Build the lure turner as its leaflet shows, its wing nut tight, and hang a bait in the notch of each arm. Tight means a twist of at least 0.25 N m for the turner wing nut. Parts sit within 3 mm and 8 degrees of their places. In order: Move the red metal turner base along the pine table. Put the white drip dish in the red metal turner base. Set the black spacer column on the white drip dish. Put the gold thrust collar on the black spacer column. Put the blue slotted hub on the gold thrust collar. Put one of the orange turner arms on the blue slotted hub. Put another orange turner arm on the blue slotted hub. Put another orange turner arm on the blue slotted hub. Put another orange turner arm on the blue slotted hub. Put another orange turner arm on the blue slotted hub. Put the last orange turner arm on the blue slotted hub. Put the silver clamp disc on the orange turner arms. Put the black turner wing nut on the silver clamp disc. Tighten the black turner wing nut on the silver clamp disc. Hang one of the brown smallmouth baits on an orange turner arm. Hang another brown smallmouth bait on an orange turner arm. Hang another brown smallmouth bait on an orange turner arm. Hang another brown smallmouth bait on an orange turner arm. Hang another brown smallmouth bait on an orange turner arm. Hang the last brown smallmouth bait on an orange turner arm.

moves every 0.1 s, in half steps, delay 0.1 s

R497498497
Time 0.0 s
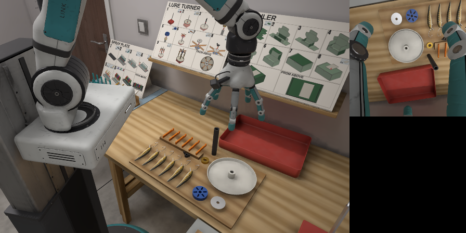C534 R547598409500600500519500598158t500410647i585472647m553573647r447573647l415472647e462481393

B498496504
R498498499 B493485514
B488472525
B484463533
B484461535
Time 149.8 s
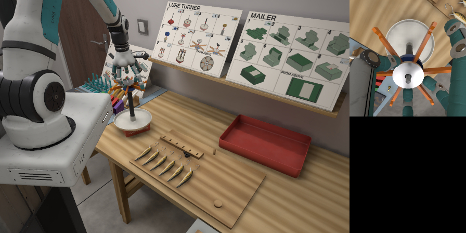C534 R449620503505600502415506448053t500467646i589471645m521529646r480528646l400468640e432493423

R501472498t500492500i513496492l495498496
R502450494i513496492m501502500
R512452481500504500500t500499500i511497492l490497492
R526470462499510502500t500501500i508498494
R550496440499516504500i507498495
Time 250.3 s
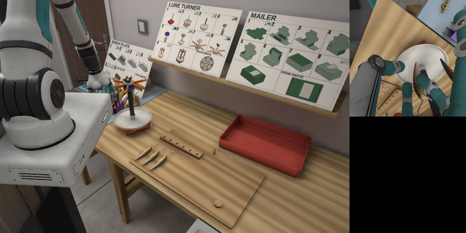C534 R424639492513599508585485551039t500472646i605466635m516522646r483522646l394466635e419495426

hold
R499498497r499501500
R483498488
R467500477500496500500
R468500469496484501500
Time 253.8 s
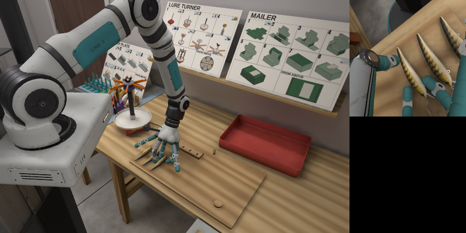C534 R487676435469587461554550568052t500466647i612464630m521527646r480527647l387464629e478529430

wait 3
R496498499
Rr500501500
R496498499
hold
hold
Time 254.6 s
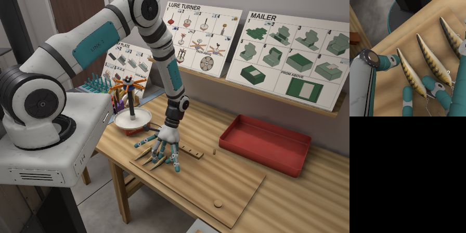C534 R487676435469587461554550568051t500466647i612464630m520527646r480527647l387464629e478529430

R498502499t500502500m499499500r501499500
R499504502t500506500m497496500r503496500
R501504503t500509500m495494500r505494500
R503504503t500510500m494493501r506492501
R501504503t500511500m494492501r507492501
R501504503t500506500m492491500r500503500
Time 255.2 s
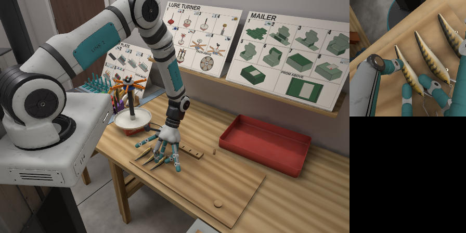C534 R488677437469587461554550568031t500478647i612464630m516518647r484518647l387464629e478530430

Rt500506499m495496499
R500502500m494496499
Rt500503498i499500501m495499497r507497499l501500501
R500498500t500504498i494502505m494498497r508495499l504501503
R498482499l507502506
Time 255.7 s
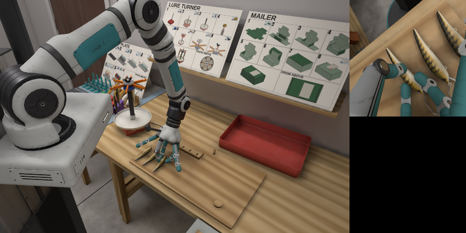C534 R489678437469587461554550568022t500485645i611464631m514513646r483517646l389464631e478531430

R497462501i494502505l506502505
R498446508502492501500i494502505l506502505
R497440518503482499500i494502505l506502505
R495436542506460495500i494502504l506502504
R494434567510438495500i495502503m494499498
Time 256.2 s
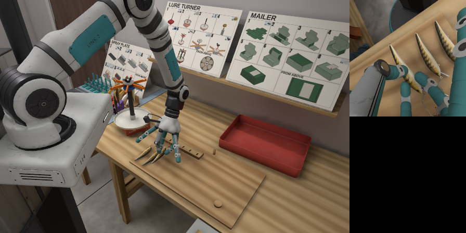C534 R489665442477588459543547577020t500487644i601467639m514513646r484515647l398467638e471520430

R496434582514424496500i496501502
R498436587516418496500i495501503l504501502
R503436587519418500500i495502503l505502503
R503434585520418502500l505502503
R504432583522418505500i498501501
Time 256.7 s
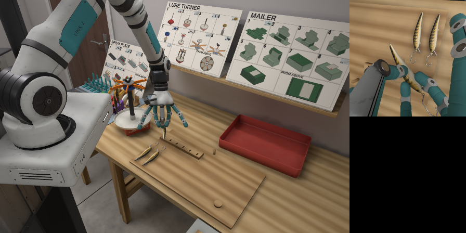C534 R490647466507595468478533592020t500487644i594470643m514512646r484515647l405469642e455508430

R504432583520416508500
R501434584519416512500
R497436585516416515500
R492442587512416516500l501500500
R487448588510414516500
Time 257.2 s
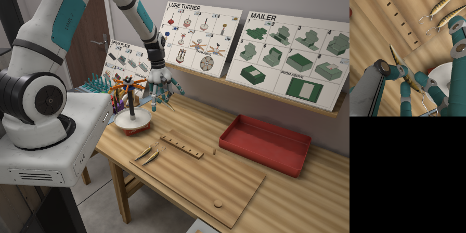C534 R490630490511599493415513551020t500487644i593470643m514512646r484515647l406470643e449501426

R479458590506414514500
R474466590504414514500
R470478591501414511500
R469486587500420508500
R469496572500434506500
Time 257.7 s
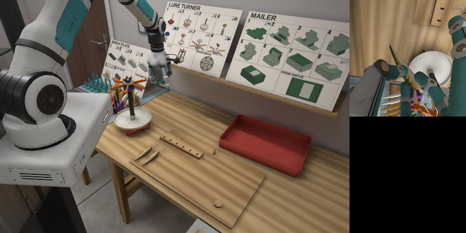C534 R483623516502600500403502475020t500487644i593470643m514512646r484515647l407470643e448508434

R476500551501452504500
R486500525501474503500
R496498505502492501500
hold
hold
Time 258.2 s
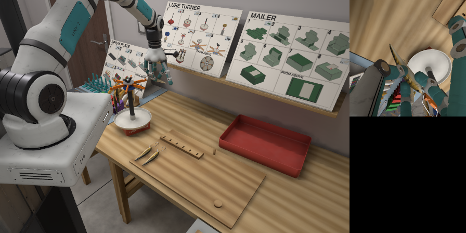C534 R480623523500600500411500454020t500487644i593470643m514512646r484515647l407470643e448512438

R499500497500500500500
hold
hold
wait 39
R502508501500504500500
R503518503500508500500
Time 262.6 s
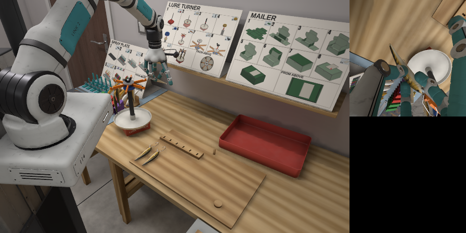C534 R480624523500600500411500455020t500487644i593470643m514512646r484515647l407470643e448513438

R501522503
R500518500
R499516497499500502500
R497516497496500507500
R495518496491500516500
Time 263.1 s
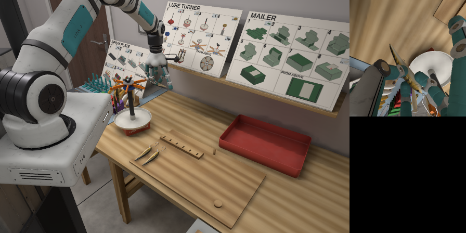C534 R480630524497600498410497457020t500487644i593470643m514512646r484515647l407470643e449517441

R492522493489500524500
R490524493485500529500
R488522490485500529500
R488518490485500527500
R488512492489500522500r507497498
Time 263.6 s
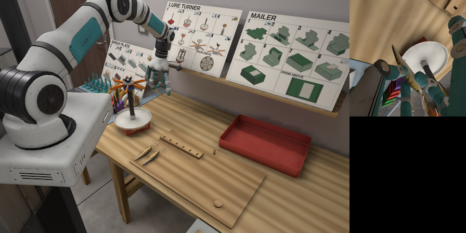C534 R477636522474595485414470459020t500487644i593470643m514512646r484515646l407470643e456532446

R492506493m494499498
R495500496499500504500
R497498497
hold
hold
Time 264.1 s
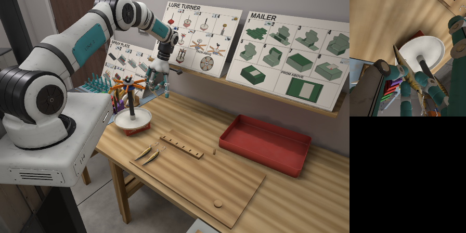C534 R476637521468593483416464460019t500487644i593470643m514512646r484515647l407470643e457535447

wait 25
R497500497m494498498
R490504491t500498500i502499499m496500498r505499498l497499499
R484508483t500490502i510497494m500506500r501505499l490497494
R479508479t500482502i515495490m505513501r496511500l485495490
R479506479t500482502i514495490m507514501r493512501l485495489
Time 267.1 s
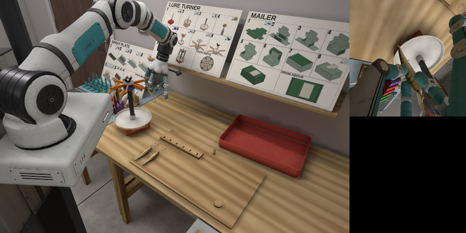C534 R474638519468593483416464460024t500481645i599468640m513515645r487517646l401468640e456532446

R485502487i511496491
R492500493l494498495
R495498496i503499497r499502500
R501498498
R519498508
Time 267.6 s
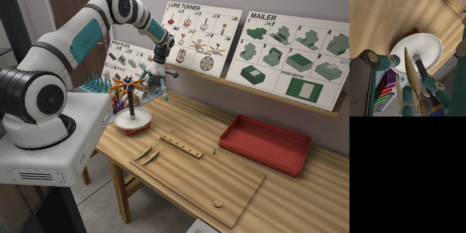C534 R471639517468593483416464460051t500466647i612463630m520527646r480527647l387463629e455530446

R535498515498504499500
R536502505493518496500
R528506485486536491500
R519510460476558489500
R516514442471574485500
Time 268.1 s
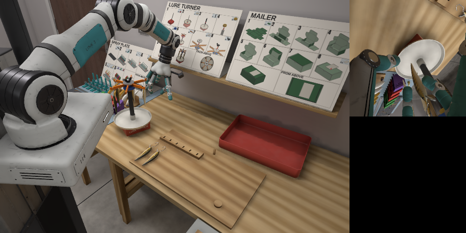C534 R479640517469593482408465480051t500466647i613463629m520527646r480527647l387463629e459534446

R513520431466582481500
R509522423464584481500
R503526415465582479500
R501528408465582479500
R497530403463580476500
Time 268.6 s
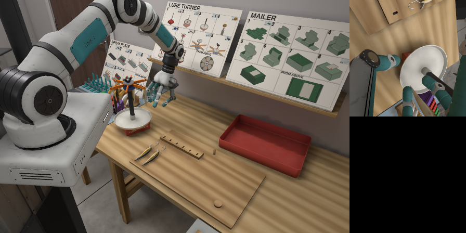C534 R482647497469592476420488558051t500466647i613463629m520527646r480527647l387463629e462526440

R494534398463578476500
R491536399463576476500
R491536399464576474500
R493536400463576472500
R495534402463576470500
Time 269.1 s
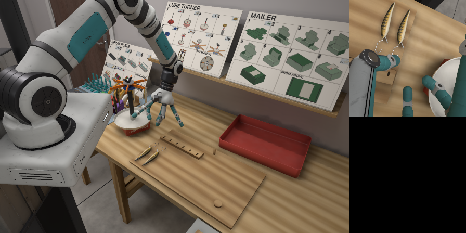C534 R480657470469590468481527594051t500466647i613463629m520527646r480527647l387463629e465521435

R497534407465576470500
R497532413467572471500
R498526426470560474500
R496518444477544478500
R497510468489524488500
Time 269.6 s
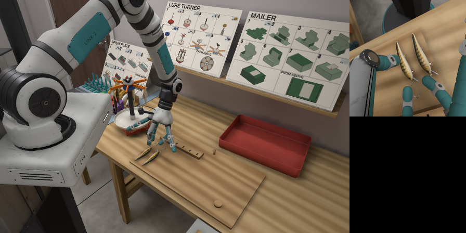C534 R480665447469587461547550573051t500466647i613463629m520527646r480527647l387463629e470521432

R497502489
hold
hold
R492520491500500500500
R488540484
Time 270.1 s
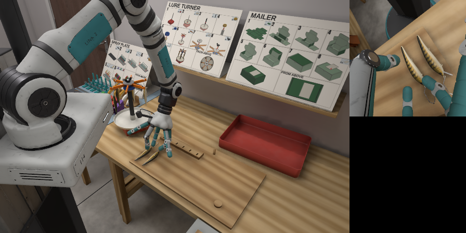C534 R480667445469587461553550568051t500466647i613463629m520527646r480527647l387463629e470522432

R491546487
R495538494
R497524497
hold
hold
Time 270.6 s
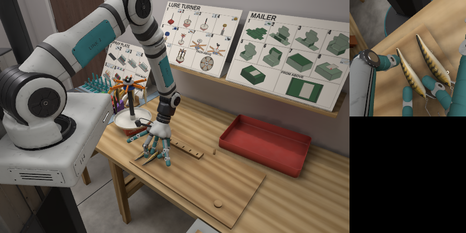C534 R478677443469586461553550568051t500466647i613463629m520527646r480526646l387463629e472529435

R500500500t500502500m499500501r501500501
R501502503t500506500m497497501r503497501
R503504503t500509500m495494500r505495500
R503504503t500510500m494493500r506493500
R501504503t500511500m493492500r507492500
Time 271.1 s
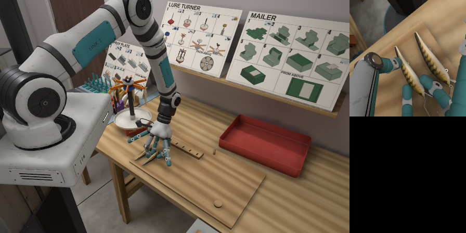C534 R479677444469587461553550568036t500475647i613463629m517521647r483521646l387463629e473530435

R501504503t500506500m492492500r500502500
Rt500506500m495497500
R500502500t500504500m494496500
Rt500503498i499501501m496499498r506499500l501500501
R500498500t500504497i495502505m495498497r507496499l504501504
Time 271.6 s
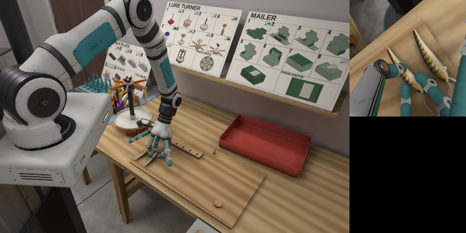C534 R479678445469587461553550568024t500485646i612463629m514513648r482518646l387463629e473531435

R500482500i494502505l507502506
R498462499i494502505m494498497r507497498l507502506
R498444506501494498500i494502505l506502505
R498436514506484495500i494502505l506502505
R496426532513462491500i494502504l505502504
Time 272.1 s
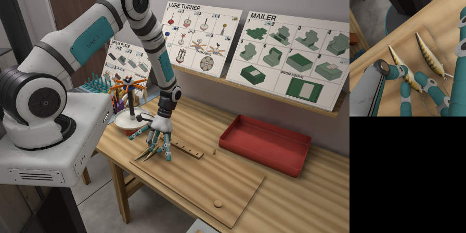C534 R480668446472588461550548572020t500487644i604466637m514512646r484516646l396466637e469522433

R492418548520440489500i496501503l503501502
R488412553526426491500i498501501l501500500
R485412548527418494500i497501502l501500500
R485410543528414498500i498500501l503501502
R487408542529414503500i497501501l505502503
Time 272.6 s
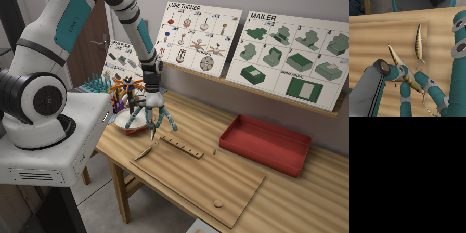C534 R478645460502597475492525596020t500487644i599468641m514512646r484516646l400467639e450500424

R492410548525414508500
R497414558522414511500i497501501
R507428573517416512500i497501502l503501501
R514446584513422512500
R514470576509440511500
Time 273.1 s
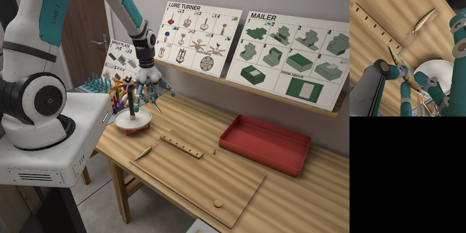C534 R478625478503600497424505565020t500487644i594469643m514512646r484516646l406470643e444491415

R513490559506458508500
R507498531503478503500
hold
hold
hold
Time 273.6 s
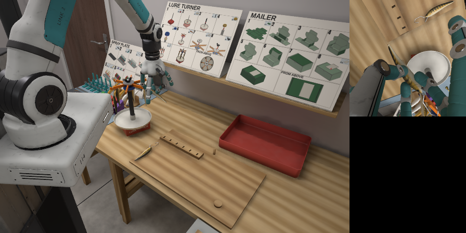C534 R480623487500600500413500549020t500487644i593470643m514512646r484516646l407470643e446493418

hold
hold
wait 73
R504510499500506500500
R508520502500510500500
R506522502500508500500
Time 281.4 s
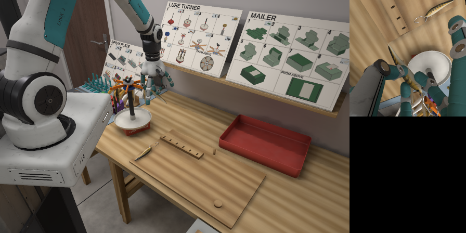C534 R481626487500600500415500552020t500487644i593470643m514512646r484516646l407470643e447495419

R500518500
R499516497503500505500
R496516499507500511500
R494520500511500520500
R492524500515500528500
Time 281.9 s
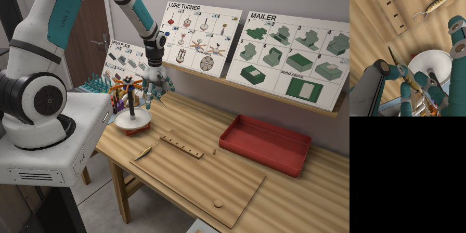C534 R480631488492600504416491554020t500487644i593470643m514512646r484516646l407470643e450497421

R491524503519500533500
R488522505519500533500
R488518505516500528500
R491514503514500523500
hold
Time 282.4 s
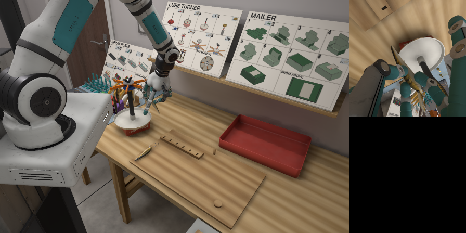C534 R477637490466592519422461550020t500487644i593470643m514512646r484516646l407470643e459503423

R496500499503500505500
R496498499
hold
R499498497
hold
hold
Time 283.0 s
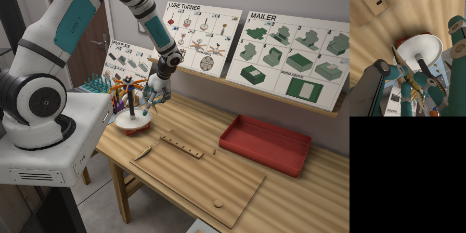C534 R477637490464591520423459549019t500487644i593470643m513511645r485516646l407470643e460503423

R497498495
hold
hold
hold
hold
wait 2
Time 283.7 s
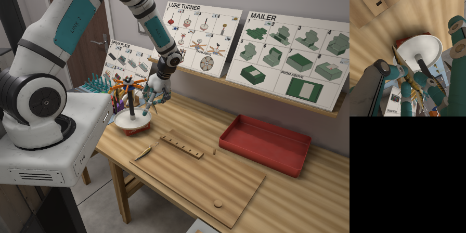C534 R477637490464591520423459549019t500487644i593470643m513511645r485516646l407470643e460503423

hold
hold
hold
hold
hold
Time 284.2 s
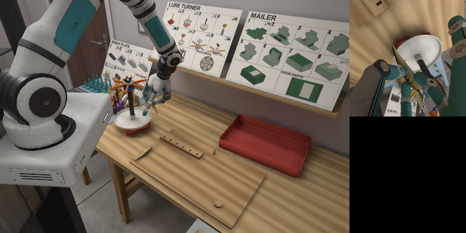C534 R477637490464591520423459549019t500487644i593470643m513511645r485516646l407470643e460503423

Rm495500499
hold
hold
hold
hold
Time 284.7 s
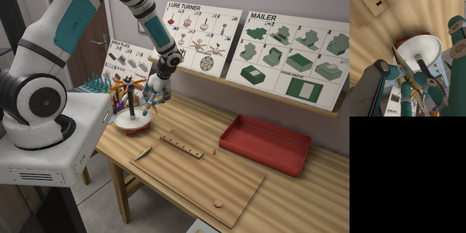C534 R477637490464591520423459549019t500487644i593470643m513511646r485516646l407470643e460503423

hold
hold
hold
hold
hold
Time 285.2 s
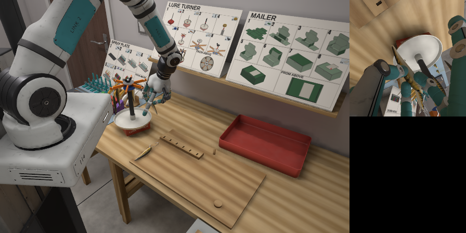C534 R477637490464591520423459549019t500487644i593470643m513511646r485516646l407470643e460503423

hold
hold
hold
hold
hold
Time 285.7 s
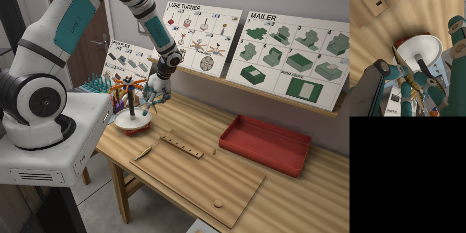C534 R477637490464591520423459549019t500487644i593470643m513511646r485516646l407470643e460503423

hold
hold
hold
hold
hold
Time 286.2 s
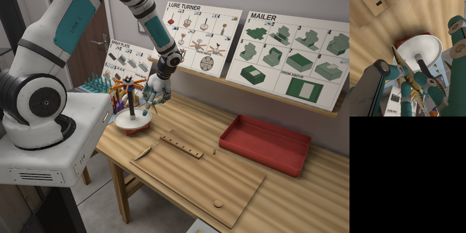C534 R477637490464591520423459549019t500487644i593470643m513511646r485516646l407470643e460503423

hold
hold
hold
hold
hold
